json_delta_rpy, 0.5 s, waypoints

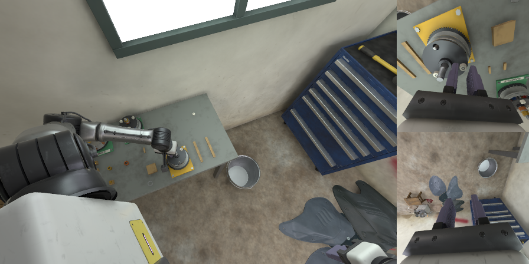R 399 -230 429, 0 0 -100, 16 99 1, 35. L 225 343 108, 0 0 -100, -73 68 0, 21. Base. Head 54 65. Camera 195 49 899, 24 34 -91, 81 -58 0

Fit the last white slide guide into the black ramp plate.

{"right": {"position": {"x": 0.7, "y": -0.3, "z": -0.1}}, "left": {"position": {"x": 59.3, "y": 31.3, "z": 50.0}, "rotation": {"roll": 0.1, "pitch": -0.6, "yaw": 0.3}, "grip": 0.27}, "base": {"forward": 0.0, "left": 0.1, "turn_left": 0.0}}
